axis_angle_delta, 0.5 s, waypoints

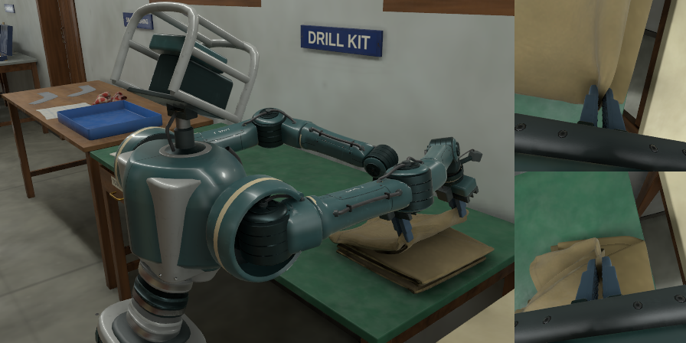R 724 -159 926, 45 0 -89, 0 -100 0, 8. L 510 -160 927, 32 -14 -94, -1 -99 15, 8. Base. Camera -410 -872 1519, 54 77 -35, 81 -58 -4

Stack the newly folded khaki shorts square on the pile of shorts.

right position: 0.0 0.0 0.0; rotation: -0.82 -0.56 0.12 0.1; gripper: 0.4
left position: 0.0 0.0 0.1; rotation: -0.39 -0.78 -0.48 0.1; gripper: 0.5
base: 0.0 -1.6 0.0
